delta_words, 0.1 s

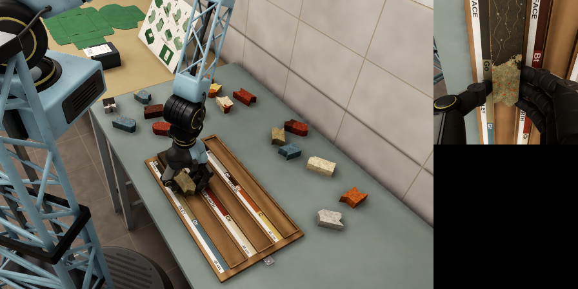R -59 847 721, 0 100 2, 87 -1 50, 43, tips 0 -34 176, 30 31 178, 0 32 178, -30 28 177. Base. Camera 889, 3 69 73, 100 -4 0

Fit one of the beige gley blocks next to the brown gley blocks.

R right 0 open 5t500497500i500503500m500503500r500503500 B500500500
